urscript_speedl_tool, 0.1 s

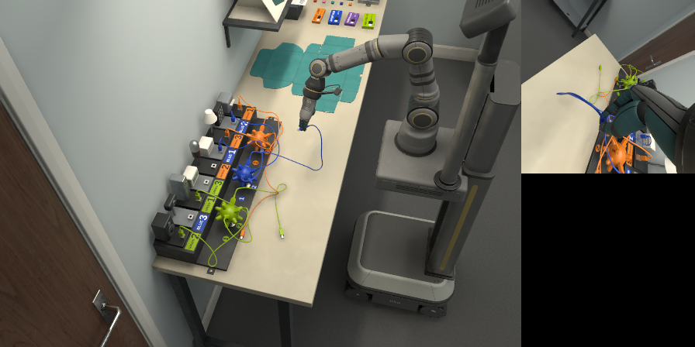R 71 1300 1290, -8 99 13, -47 7 -88, 1, tips 7 29 104, 14 49 106, 5 38 53. Base. Camera 1491, -5 77 64, 100 7 0

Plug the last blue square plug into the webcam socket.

speedl(in_tool([-0.004, -0.017, -0.057, -0.17, -0.02, -0.35]), a=5)
rq_move(255)
set_thumb([-0.010, 0.022, -0.011])
set_index([0.000, -0.020, -0.010])
set_middle([0.000, 0.000, 0.000])
set_base([0.000, 0.000, 0.00])
